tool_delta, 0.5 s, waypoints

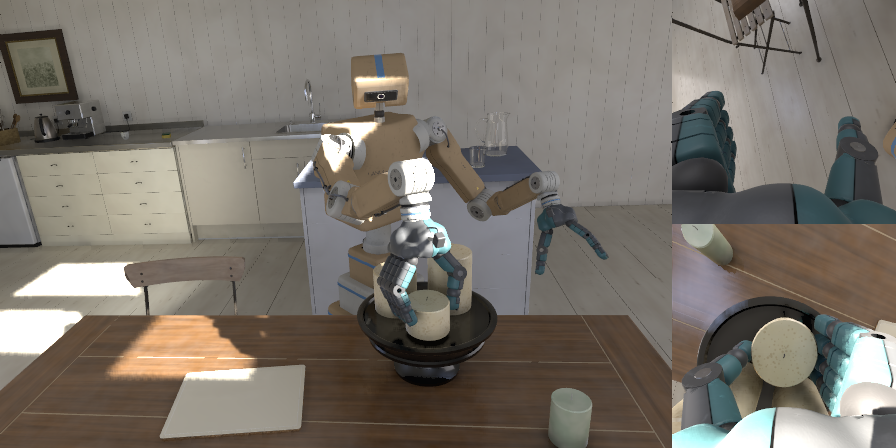R 150 530 931, 7 97 -25, -97 1 -24, 82, tips 0 -56 180, 43 53 184, 14 53 184, -14 53 184, -43 53 184. L 690 707 1462, 14 81 -56, -86 39 34, 156, tips 0 97 180, 43 -93 183, 14 -93 183, -14 -93 183, -43 -93 183. Camera 736, -3 34 94, 100 7 0

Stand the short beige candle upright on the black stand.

R497500510500500501485t500528496i500488499m500487499r500487499l500488499 L500500500500500500500
